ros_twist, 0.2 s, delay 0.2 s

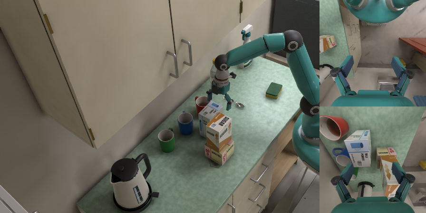R 297 -542 218, 15 0 -99, 1 100 0, 96. L 303 -21 456, 0 0 -100, 0 100 0, 96. Camera 1307 178 1488, -47 -53 -71, -65 75 -12

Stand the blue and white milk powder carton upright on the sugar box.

right_twist: {linear: {x: 0.001, y: -0.064, z: -0.037}, angular: {x: 0.01, y: -0.04, z: 0.00}}
right_gripper: {position: 0.096}
left_twist: {linear: {x: 0.000, y: 0.000, z: 0.000}, angular: {x: 0.00, y: 0.00, z: 0.00}}
left_gripper: {position: 0.096}
